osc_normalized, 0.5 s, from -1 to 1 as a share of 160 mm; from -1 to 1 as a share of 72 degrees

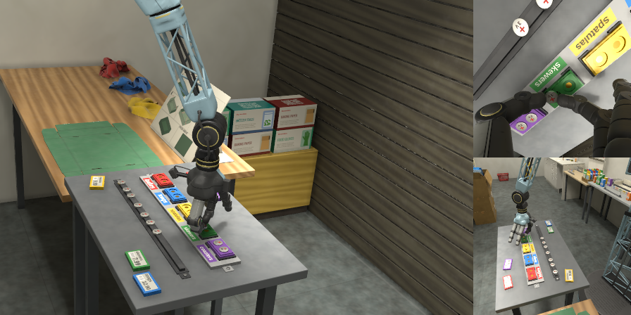R 623 -452 40, 3 2 -100, 88 46 4, 16, tips 0 -22 158, 30 111 168, 0 18 160, -30 115 166. Camera -316 -1491 846, 65 65 -39, 73 -68 10

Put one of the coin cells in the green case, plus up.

[0.057, -0.010, -0.030, 0.000, 0.000, 0.000, 0.98, 0.000, 0.000, 0.000, 0.000, 0.000, 0.000, 0.000, 0.000, 0.000, 0.000, -0.034, 0.028]
